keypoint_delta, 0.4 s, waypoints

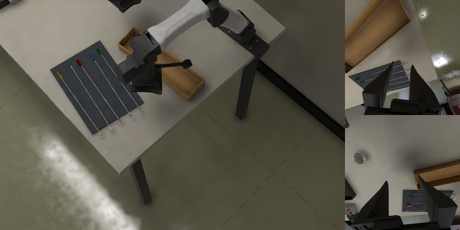R -203 1680 1128, 1 100 0, 73 -1 -68, 75. L -104 1706 789, -6 100 -3, 4 -3 -100, 44. Camera 2632, -3 93 37, 100 4 0

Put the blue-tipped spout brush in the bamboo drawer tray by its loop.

L456525470472496506510502482
